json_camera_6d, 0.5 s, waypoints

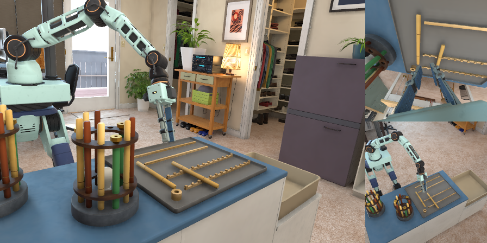R -51 51 927, 16 98 -15, 45 6 89, 28. Base. Camera 1131, 7 -96 -25
{"arm": {"position": [-0.051, 0.051, 0.927], "rotation": [-0.879, 0.212, 0.426, 0.448, 0.064, 0.892], "gripper": 0.028}, "base": [0.000, 0.000, 0.000]}

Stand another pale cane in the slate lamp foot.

{"arm": {"position": [-0.029, 0.109, 0.988], "rotation": [-0.600, 0.364, 0.712, 0.728, -0.121, 0.675], "gripper": 0.028}, "base": [0.000, 0.000, 0.000]}
